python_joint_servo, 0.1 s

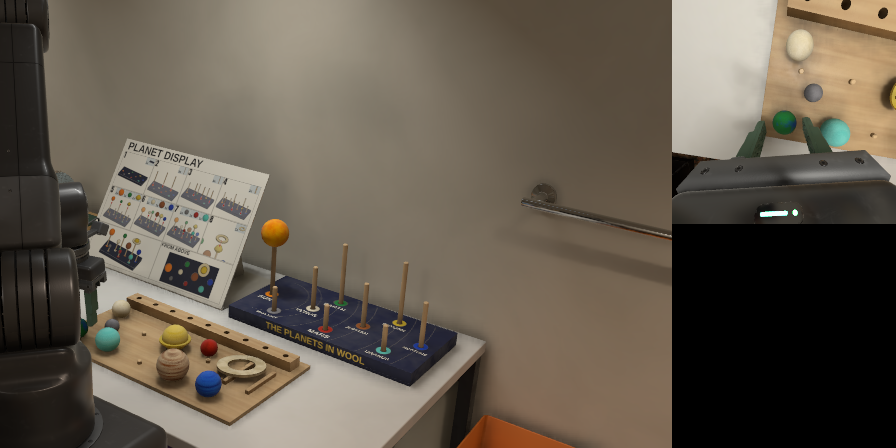R joints -52 54 96 -7 26 44, 418 328 50, 9 2 -100, 25 -97 0, 52. Torso joints 534. Base. Camera -483 -713 731, 82 46 -34, 51 -86 7
arm.servo_j([-0.901, 0.944, 1.675, -0.126, 0.455, 0.760])
arm.gripper.move(0.052)
torso.move(0.534)
base.move(0.000, 0.000, 0.000)

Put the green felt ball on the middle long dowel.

arm.servo_j([-0.900, 0.990, 1.675, -0.139, 0.409, 0.774])
